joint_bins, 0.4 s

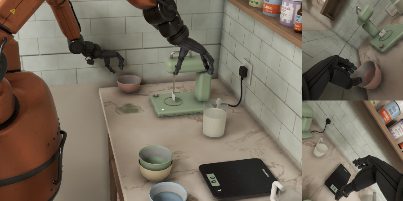R joints -41 51 -33 91 -22 15 39, 594 -13 1218, 0 0 -100, 100 0 0, 81, tips 13 -10 103, 18 89 104, 3 90 105, -11 90 102. L joints 59 58 -1 86 -61 -41 13, 448 566 994, 37 6 -93, -91 -16 -38, 23, tips 13 -22 104, 17 -57 105, 3 -57 105, -11 -58 102. Torso joints 363. Camera 230 -1092 1698, 19 87 -46, 98 -21 1

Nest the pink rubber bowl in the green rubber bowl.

128 128 128 128 128 128 128 255 128 128 128 128 128 128 128 128 128 128 128 128 128 142 128 121 135 124 119 73 128 128 128 128 128 128 128 128 128 128 128 128 128
